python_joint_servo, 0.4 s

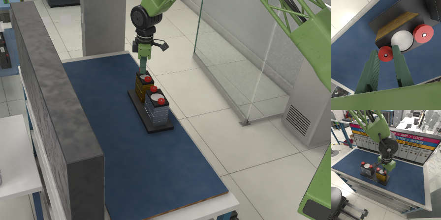R joints 6 52 94 0 34 136, 926 -90 134, 1 0 -100, -61 79 0, 25. Torso joints 813. Base. Camera 181 993 973, 39 -68 -62, -83 -56 9
arm.servo_j([0.104, 0.910, 1.636, 0.003, 0.590, 2.374])
arm.gripper.move(0.025)
torso.move(0.813)
base.move(0.000, 0.000, 0.000)

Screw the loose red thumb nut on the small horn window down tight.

arm.servo_j([0.103, 0.910, 1.635, -0.003, 0.592, 2.944])
arm.gripper.move(0.035)
